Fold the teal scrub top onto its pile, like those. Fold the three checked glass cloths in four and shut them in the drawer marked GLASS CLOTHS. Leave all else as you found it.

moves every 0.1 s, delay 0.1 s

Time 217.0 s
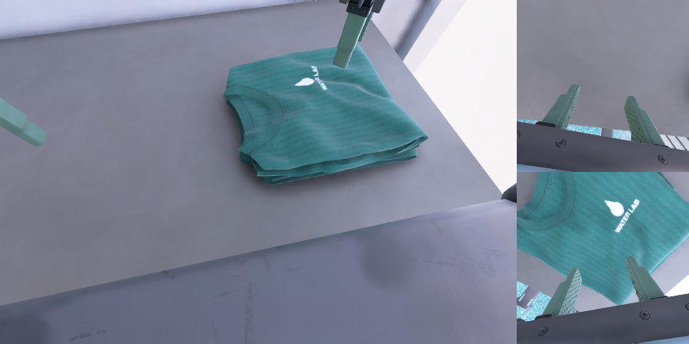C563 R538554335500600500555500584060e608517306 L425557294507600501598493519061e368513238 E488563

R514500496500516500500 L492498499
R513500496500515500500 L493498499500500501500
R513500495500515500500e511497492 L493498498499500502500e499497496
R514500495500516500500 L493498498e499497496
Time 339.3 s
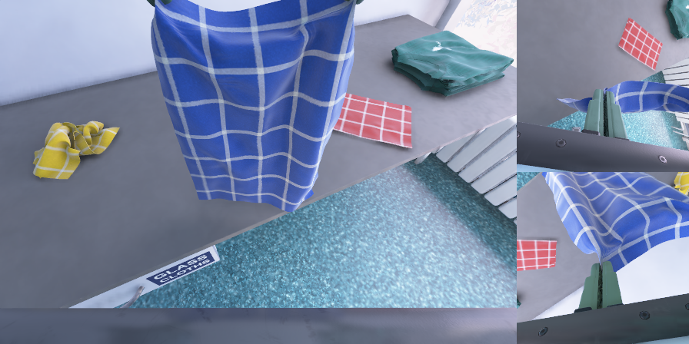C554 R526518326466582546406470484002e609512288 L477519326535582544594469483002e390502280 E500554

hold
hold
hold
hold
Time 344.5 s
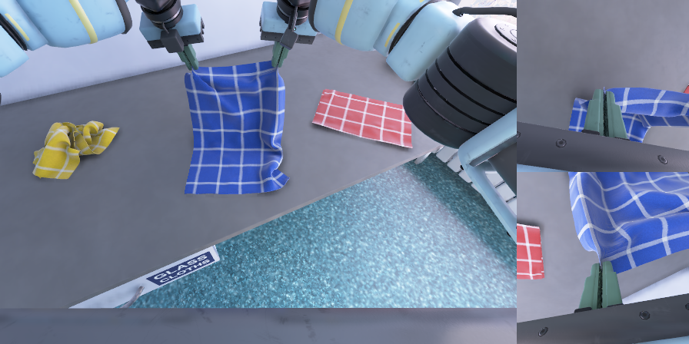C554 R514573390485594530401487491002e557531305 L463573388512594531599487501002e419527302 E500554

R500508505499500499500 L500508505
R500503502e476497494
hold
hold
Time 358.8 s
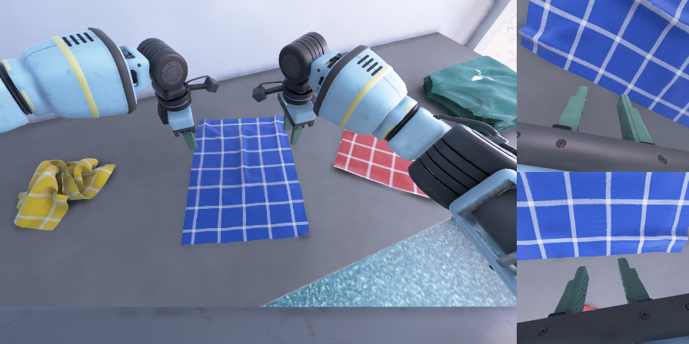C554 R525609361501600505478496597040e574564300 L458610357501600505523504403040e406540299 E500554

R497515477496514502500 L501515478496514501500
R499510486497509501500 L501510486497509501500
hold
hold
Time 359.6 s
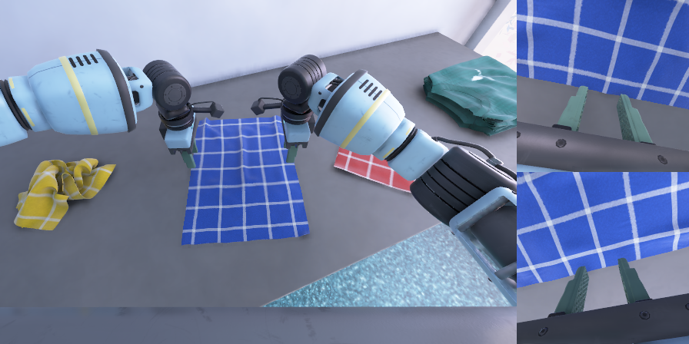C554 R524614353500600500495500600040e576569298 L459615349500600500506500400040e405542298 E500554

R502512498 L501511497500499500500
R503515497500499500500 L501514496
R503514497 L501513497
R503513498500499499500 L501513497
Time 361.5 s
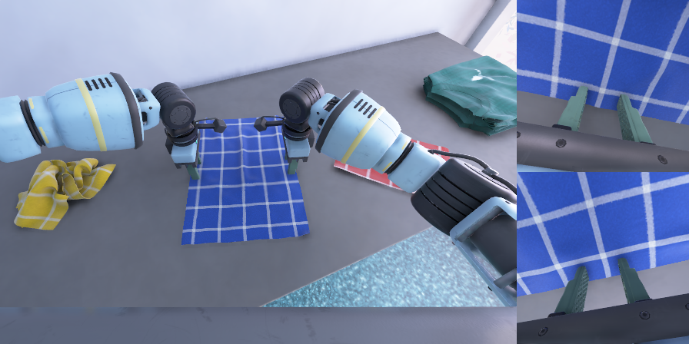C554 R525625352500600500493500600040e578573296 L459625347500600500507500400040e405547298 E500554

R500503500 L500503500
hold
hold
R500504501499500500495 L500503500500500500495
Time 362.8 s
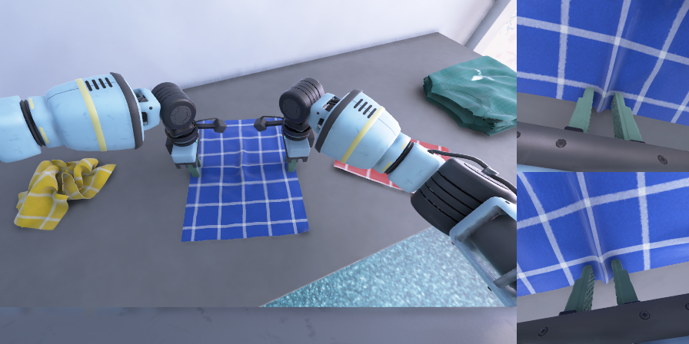C554 R525625352500600500493500600020e578573296 L460625347500600500507500400019e405547298 E500554

hold
R501504500
R501504500499501500495 L500503500500500500495
hold
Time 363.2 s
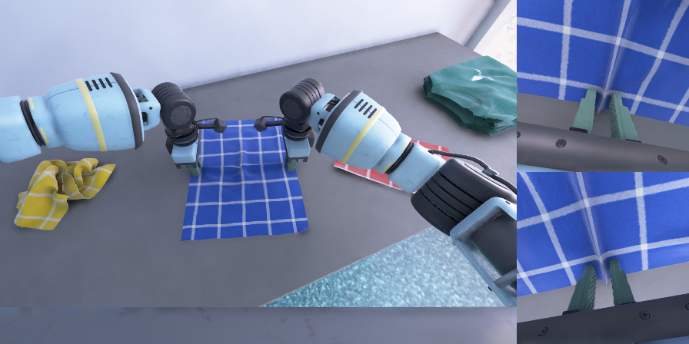C554 R525625352500600500493500600015e578573296 L460625347500600500507500400014e405547298 E500554

hold
L499504500
R501503500500500500495 L499504500500500500496
hold
R500504500 L500503500500500500497
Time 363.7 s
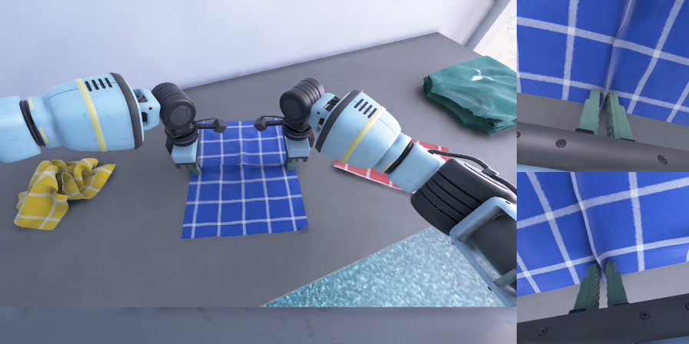C554 R525625352500600500493500600010e578573296 L460625347500600500507500400011e405547298 E500554

hold
R501504500500500499497 L500504500500500500497
hold
R500503500 L500504500499501500505
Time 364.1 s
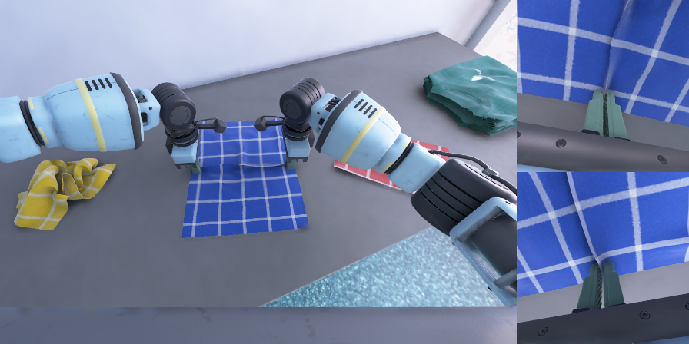C554 R525625352500600500493500600005e578573296 L460625347500600501508501400003e405547298 E500554

hold
L499504500500500500495
R501504500
R501504500500500500495
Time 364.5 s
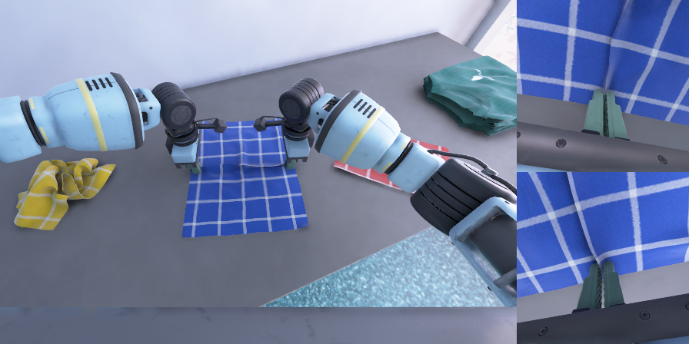C554 R525625352501600500493500600005e578573296 L460624347500600500507500400003e405547298 E500554

L500503500
hold
R501504500499500500500 L499504500
hold
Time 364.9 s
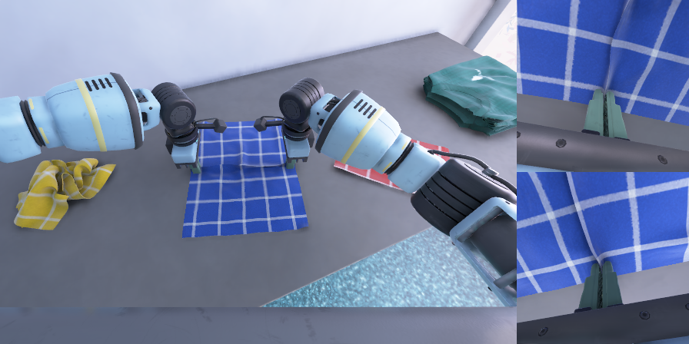C554 R525625352500600501493499600002e578573296 L460624347500600500507500400002e405547298 E500554

R500503500
hold
R501504500
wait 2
R501494500 L499495500
R501485500 L499486499
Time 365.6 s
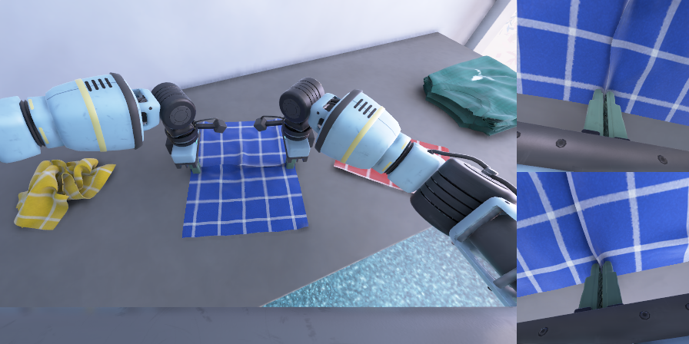C554 R525625352500600500493500600002e578573296 L459624347500600500507500400002e405547298 E500554

R500478501 L500479500500500501500
R500478499 L500479500
R500478500 L500479500
R501478500500501500500 L500478500499501500500
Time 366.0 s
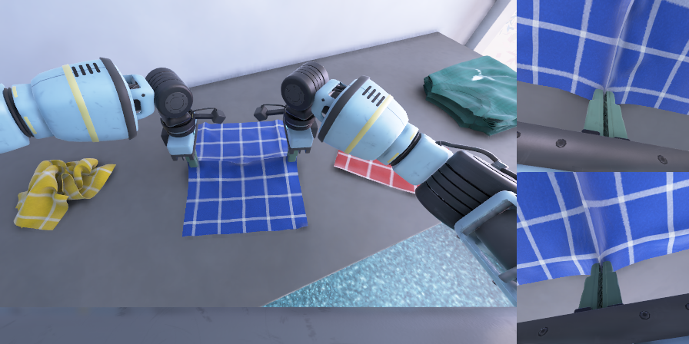C554 R525614352500600500493500600002e579569298 L459615347499600500507500400002e403543297 E500554

R502478499500502500500 L501477501
R502477499500502500500 L502477501500502500500e501486501
R503476499500502500500 L502477502500502500500
R503476498500502500500e506484505 L502476502500502500500
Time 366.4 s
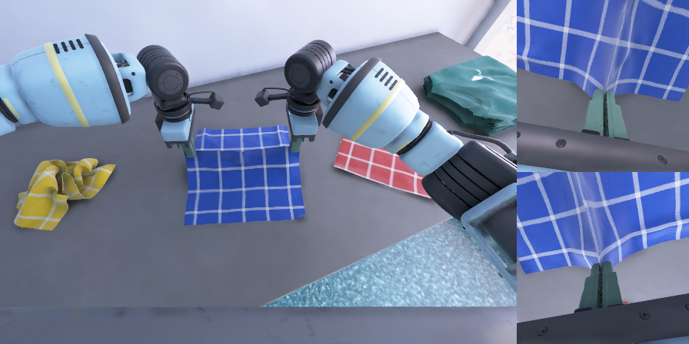C554 R526605351500600500496500600002e580566299 L460605348500600500504500400002e403538298 E500554

R504477498499502500500e509480505 L503477503500502500500
R504477498499502500500e508479505 L504477503500502500500
R504479497500502500500e509480503 L505479503500502500500
R505481497500502500500e510480502 L504481504500502500500
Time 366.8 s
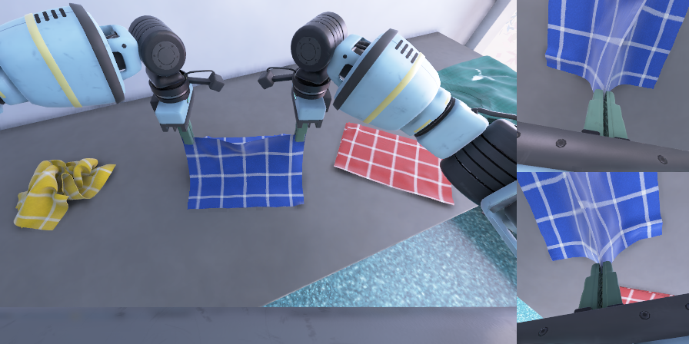C554 R528595350500600500499500600002e583558301 L461595348500600500502500400002e404534298 E500554

R505483498500503500500e509481502 L505483504500503500500
R506486498500503500500e509483501 L506485504500503500500
R507487497500504500500e509485500 L506487505500504500500
R508488498500505500500e508487500 L507488506500505500500
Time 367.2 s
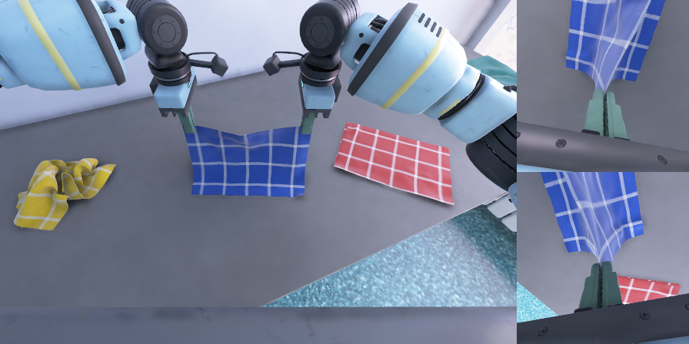C554 R530588349500600500503500600002e587550301 L464588350500600500497500400002e406530299 E500554

R508490498499505500500e508491499 L509489506500505500500
R509489498499506500500e509489498 L511489508500506500500
R511488499500506500500e510486498 L513489509500506500500
R512489499500505500500e511489497 L514490509500505501500
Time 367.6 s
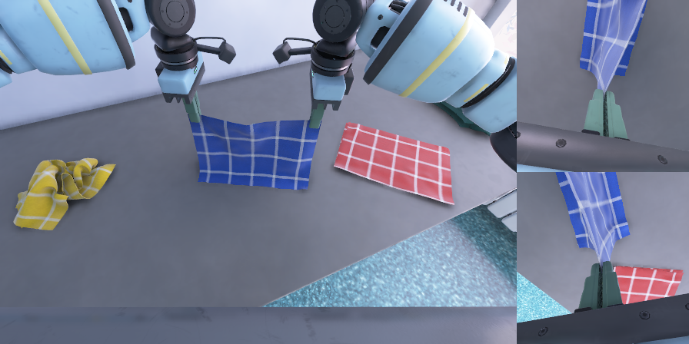C554 R535582348500600500512500599002e592543301 L469582354500600500488500401002e413528301 E500554

R514491499500506500500e512492496 L515491510500505501500
R515491499500506500500 L517490511501506500500
R515491499500505500500e511492496 L518491512501506500500
R516492499500505500500e513488495 L519492512500506500500
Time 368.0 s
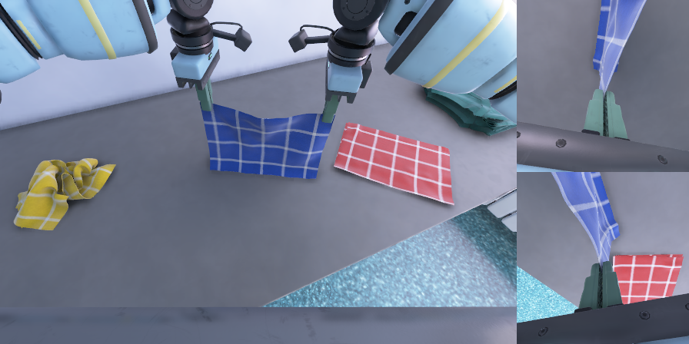C554 R541578348500600500521500598002e597540299 L476578359499600500480500402002e423526303 E500554

R517493500500506500500e515490493 L520493513500506500500
R518494499500506500500 L521494514500505500500
R519495499500506500500 L522495515500505500500
R519495499500505500500 L523496515501506500500
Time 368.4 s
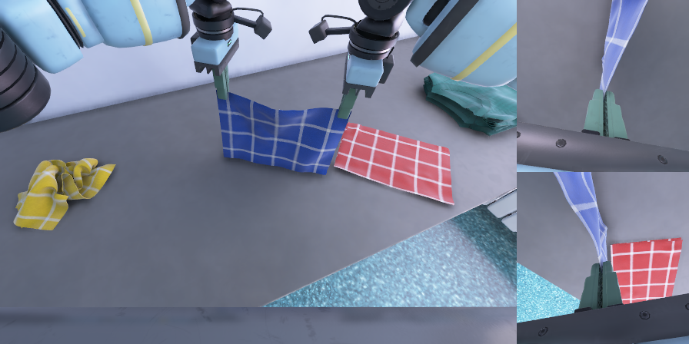C554 R549575347500600500529500596002e604537296 L485575365500600499471499404002e438526305 E500554

R518497500500505500500 L521497514501505500500
R516499500500505500500 L519498513500504500500
R512500499 L515499510500503500500
R507500499500502499500 L508500505501502501500
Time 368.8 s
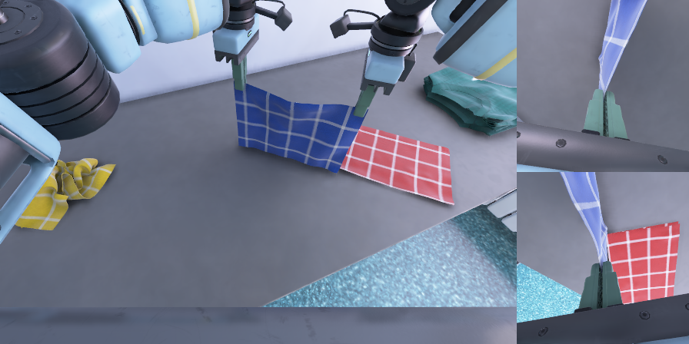C554 R556575347500600500535500594002e608537293 L494574370500600499465499406002e457527303 E500554

hold
R499499500500500500500
hold
hold
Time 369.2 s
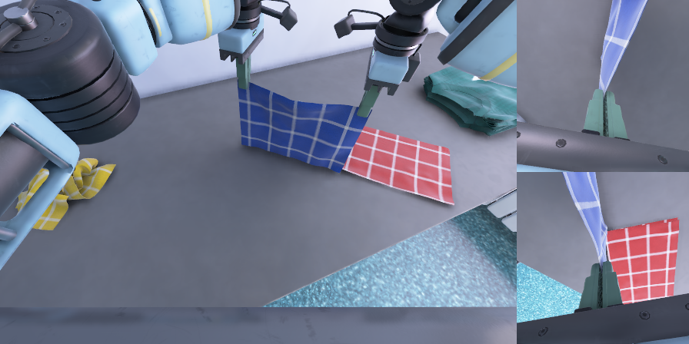C554 R556574347500600500536500593002e608537293 L494574370499600500464500407002e458527303 E500554

hold
hold
hold
hold
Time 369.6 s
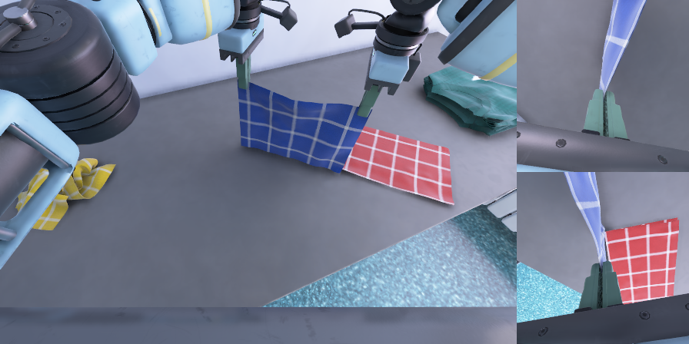C554 R556574347500600500536500593002e608537293 L494574370499600500465500407002e458527303 E500554

hold
hold
hold
hold
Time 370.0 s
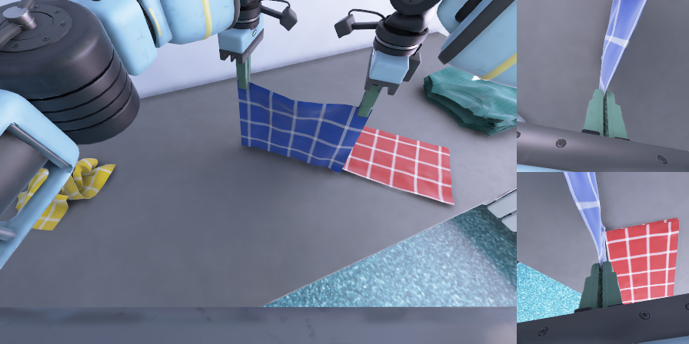C554 R556574347500600500536500593002e608537293 L494574370499600500465500406002e458527303 E500554

hold
hold
hold
hold
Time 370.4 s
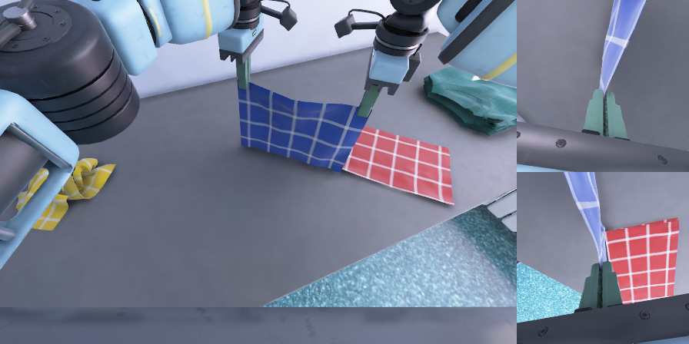C554 R556574347500600500536500593002e608537293 L494574370499600500465500406002e458527303 E500554

hold
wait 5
R498504494 L498503494
R495507487 L495506487499500499500
R494508483 L492508484
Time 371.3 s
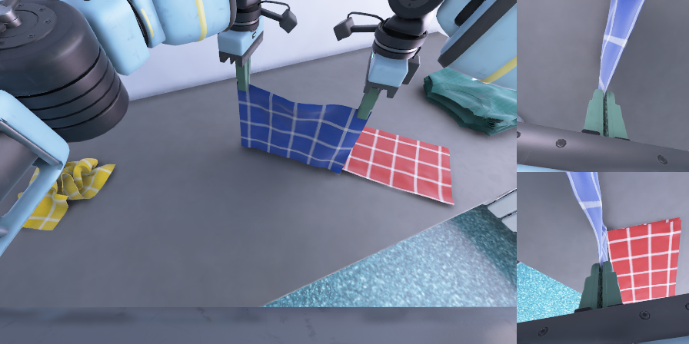C554 R555576344500600500536500593002e609538293 L493576368499600500465500406002e450527304 E500554

R494507483 L493508484e467498502
R495508483500500500500e506502496 L494508484501501499500
R495508484501500500500 L494507484501501499500
R494507484502500499500 L494507484502500498500
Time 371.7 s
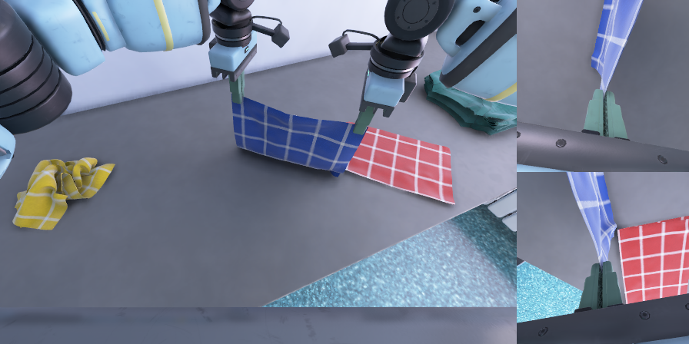C554 R553579337500600501536499593002e612540291 L490579361501600501464501407002e436526305 E500554

R494509483502500499500 L494510483502500498500
R494508485503500499500 L494508484503500499500
R495508485503500499500 L494508484503500499500
R495509485503500499500 L494509485503500499500
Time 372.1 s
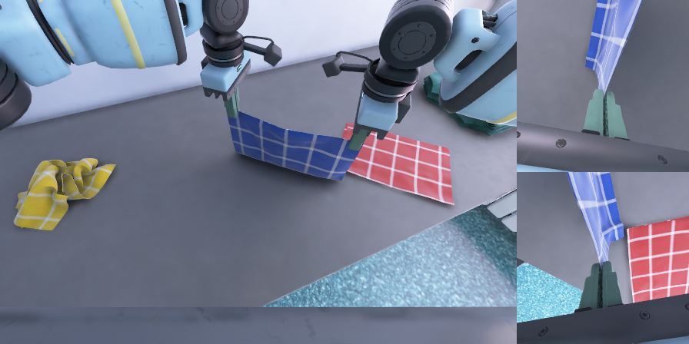C554 R550583330502600506535494593002e614542289 L487583354502600506464506407002e425527304 E500554

R495510486503500499500 L495510486503500498500
R494511486503500499500 L495511487503500498500
R495511487504500498500 L495511487503500498500
R495512487504500498500 L495512487504500499500
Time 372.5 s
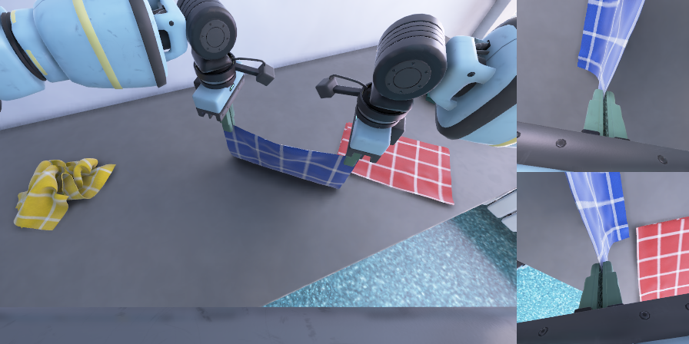C554 R548588324504599511535488593002e615544288 L485588348505599511465512407002e416529302 E500554

R495513487504500499500 L496512487504501499500
R496513488504500499500 L495513488503501498500
R496513488504500499500 L495513488503500498500
R495513488504500498500 L496514488504500499500
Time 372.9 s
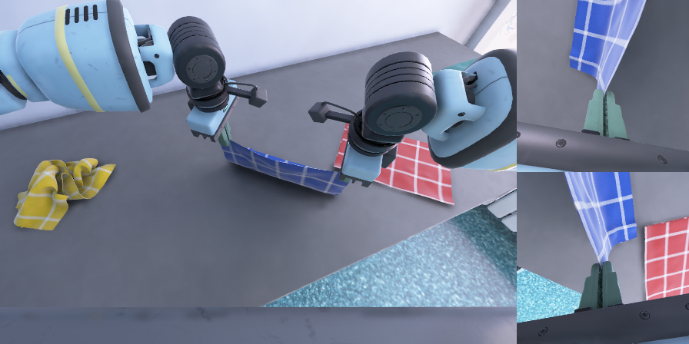C554 R546594318506598517535482592002e615547288 L483593342507598516465518408002e410532300 E500554

R495513488504500498500 L496513488504500499500
R496514488504500499500 L495513488504500498500
R496514488503500499500 L495514488504500498500
R496513488503500498500 L496514489504500498500
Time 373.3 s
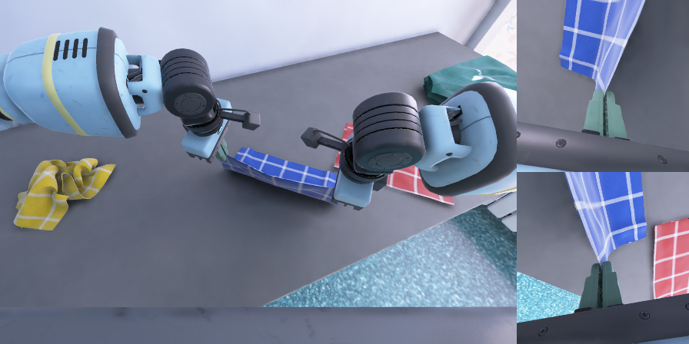C554 R544600313509597523535476591002e614551288 L481599337509597523465525409002e404535298 E500554

R495513489504500498500e495504503 L496513489504500499500
R495514489504500499500 L496513488504500499500
R496513489504500499500 L496514488504500498500
R496513488505500498500 L496514489504500498500
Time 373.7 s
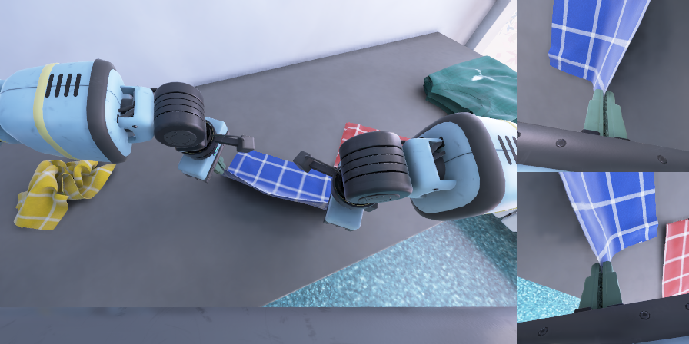C554 R542606308511595529534469589002e612554289 L479606332511595529466531411002e400538296 E500554

R496513489505500498500 L496513489504500498500e491506495
R496514489504500499500 L495514489504500498500e492506495
R496514489504500499500 L496513489504501498500
R496514488504500498500 L496514489504500499500
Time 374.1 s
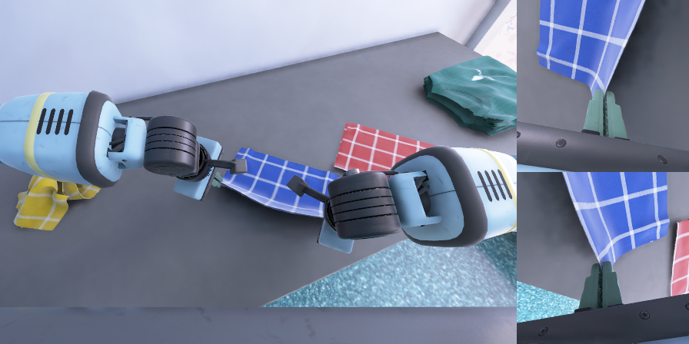C554 R540612303513593535533463587002e609559289 L477612327514593534467537413002e396542294 E500554

R496514489504500498500 L496514489505500499500
R496514490504500498500 L496514489505500498500
R496514489505500499500 L496514489504500498500
R496515489505500499500 L496514490504500498500
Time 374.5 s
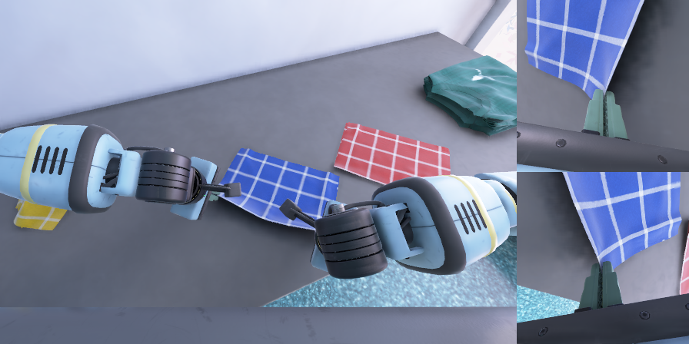C554 R538618298516590541532456584002e605565290 L475618322516590541468544416002e393547291 E500554

R496514490504500498500 L497514490504500498500
R498509494 L498509493503500499500
L499503498
hold
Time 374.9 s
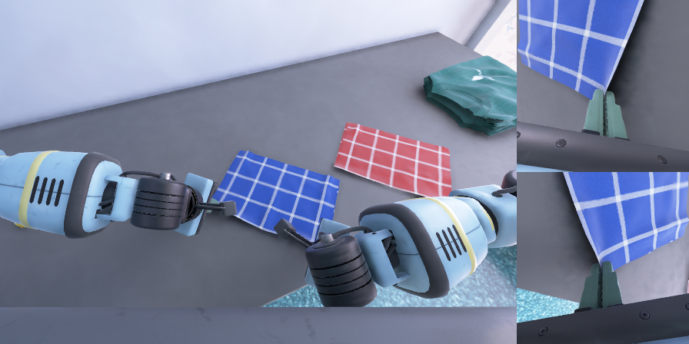C554 R537622296517588544531452582002e602569290 L474622319518588545469548418002e391551289 E500554

R500500500
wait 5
R500500500501500500500
hold
hold
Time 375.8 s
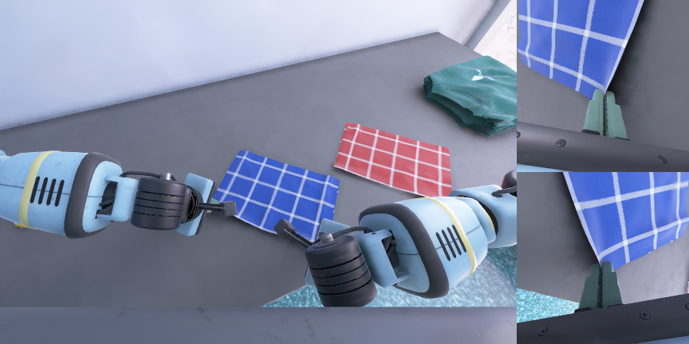C554 R537622296517588545531452582002e602569290 L474622320518588544469548418002e391551289 E500554

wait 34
R500500500500500500510 L500500499500500500510
R500499499500500500509 L499500499500500500509
hold
R499499499500500500504 L499499499500500500504
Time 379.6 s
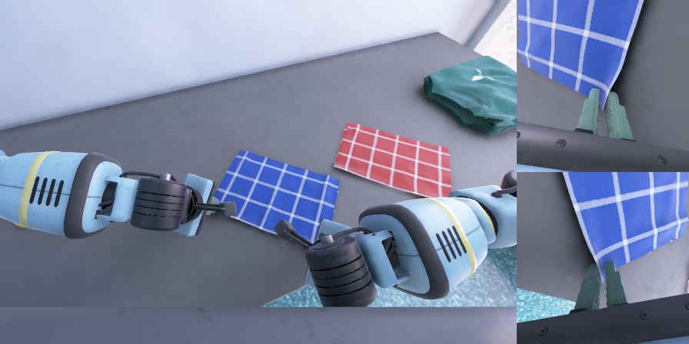C554 R537622295517588545531452582012e602569290 L474622319518588544469548418011e391551289 E500554

R499499498
R499498498500500500508 L500498499500500501504
R499498498e498495504 L499498498
R499498498500500500504e497491506 L499498498500500500504
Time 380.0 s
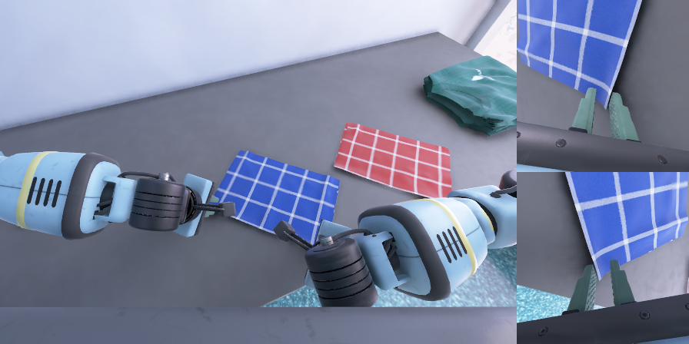C554 R537621295517588545531452582020e601568291 L474621319517588544468548418019e391551289 E500554

R499497498e497491506 L499498498
R499496499e498492505 L500496499
R500494498496500502500e503491501 L499494498496500501500
R500492498493500503504 L499492498493500503504
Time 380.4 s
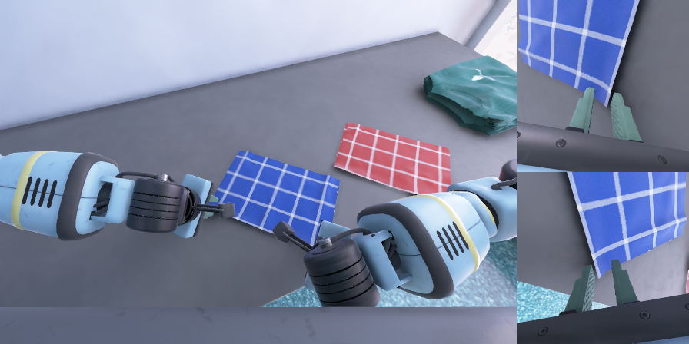C554 R536620294517588544531453582024e601564292 L474620318517588544468547417023e391549289 E500554

R500490498491500503500 L500490499491500504500
R499488498491500503500 L499488498491499504500
R500487500492498503500 L497487498492496502500
R500488501493496502503 L495487498493493501504
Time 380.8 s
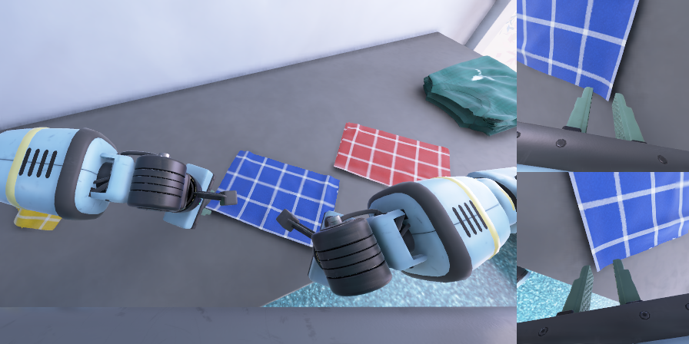C554 R536616293513593534533464587028e604561292 L473616317512593533467536413027e392545291 E500554

R501487504493496501500 L492487498493492501500e499487500
R502487507493496501500 L489487499493492501500
R503487510494495502500 L486487498493491501500
R503486512494495502504 L483487497493491501503
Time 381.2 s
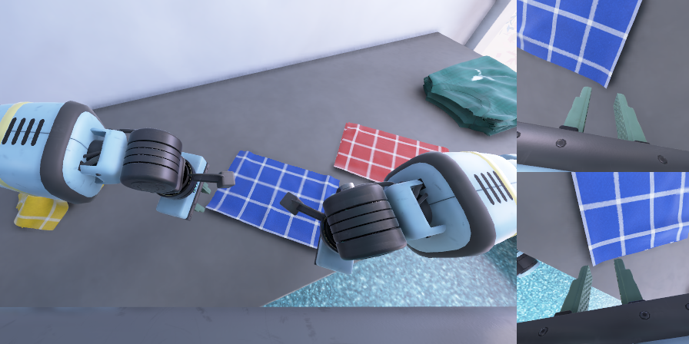C554 R537610295509597524529474592031e608556291 L470610316508597524477525406031e392540291 E500554

R504486515494495501500 L479487497494492501500
R505486517494495501500 L476486497494492501500
R506486519494495502500 L474486496493492501500
R506486520494496502503 L471486496493491501504
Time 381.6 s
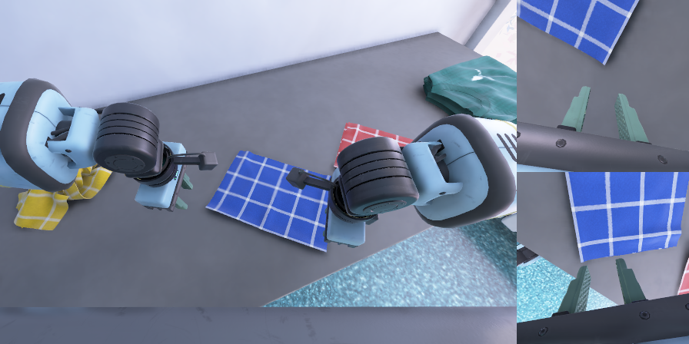C554 R539603302504599514521485597035e614550289 L460603314504599514490514401034e384536285 E500554

R507486523494496501500 L469485497494491501500
R507485525494495501500 L467485496493492502500
R508484527494495501500 L464485495493492502500e480491478
R508486525494496501500e499489502 L465486496494492501500e481492479
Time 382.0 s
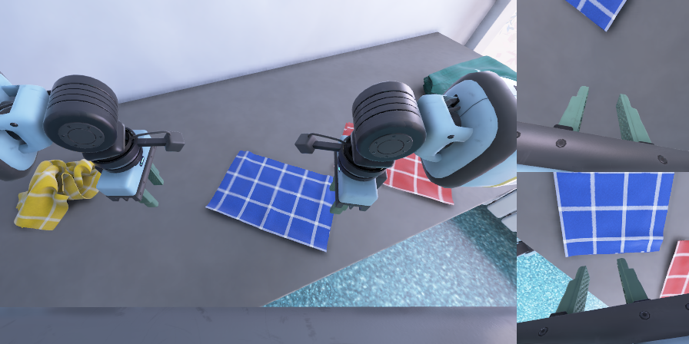C554 R541597311501600506515494599038e615547288 L448597313501600505502505400038e377534279 E500554

R505491515496497501500 L478491497
R502497506499499500503 L493497499499498500500
hold
hold
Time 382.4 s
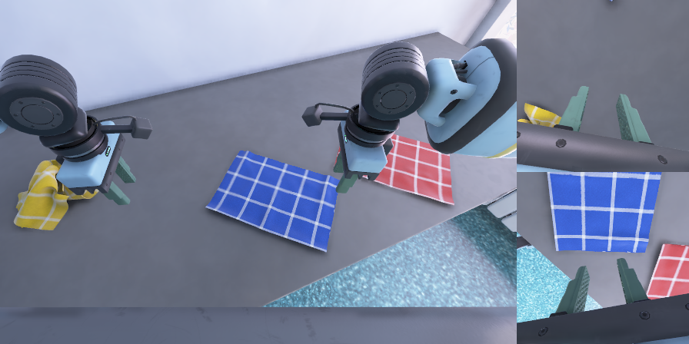C554 R544593318500600500511500599041e614544289 L438593312501600500510500400038e372532272 E500554

hold
R499500499
hold
hold
